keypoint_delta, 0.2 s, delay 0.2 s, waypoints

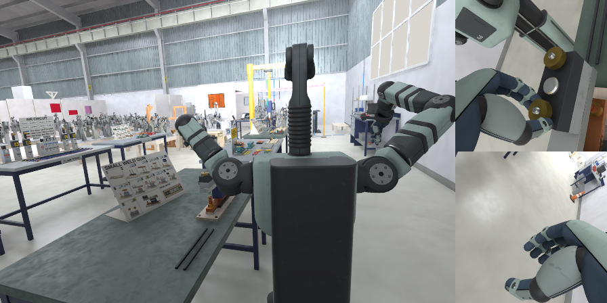R 669 204 1079, 1 100 1, 34 -1 94, 40, tips 12 13 104, 18 66 105, 4 66 105, -10 67 102. L -100 294 1107, 0 100 1, -58 0 81, 20, tips 14 -24 104, 18 -57 106, 5 -56 105, -9 -36 47. Base. Camera 518, -1 19 98, 100 6 0

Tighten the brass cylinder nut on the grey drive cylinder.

R499499499498501497501500505t500501500i500500500m500500500r500500500 L499501501509500488489500508t502471487i499521492m500514494r500500500 B500500500
